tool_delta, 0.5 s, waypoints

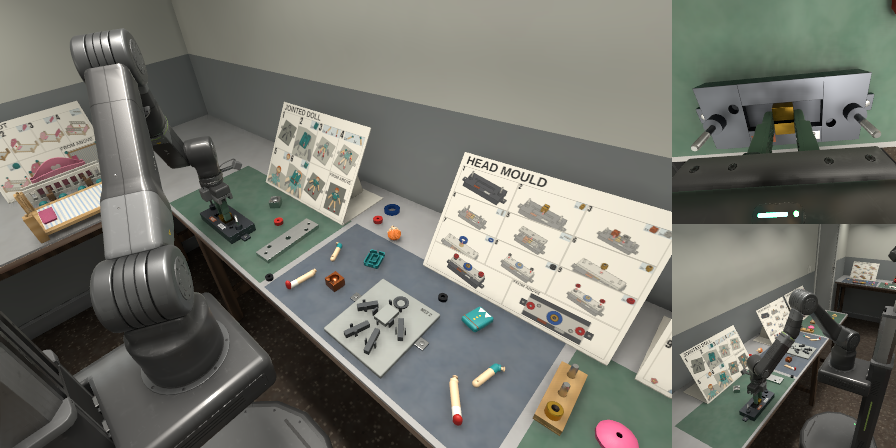R -429 645 948, 0 100 -1, 68 0 -73, 24. Base. Camera 687, -7 60 79, 99 11 0

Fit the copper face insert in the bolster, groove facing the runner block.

R500505486501500501534
